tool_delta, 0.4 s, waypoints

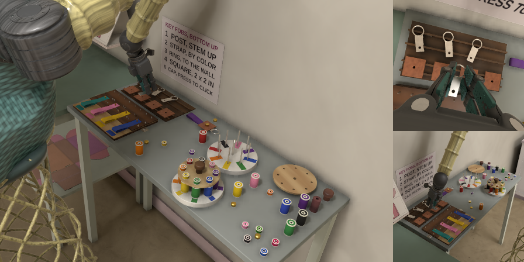R -135 825 1482, 27 94 21, 62 -1 -78, 20. Base. Camera 905, 4 57 82, 100 -7 0

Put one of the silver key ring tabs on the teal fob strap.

R426419479502500494498 B500500500
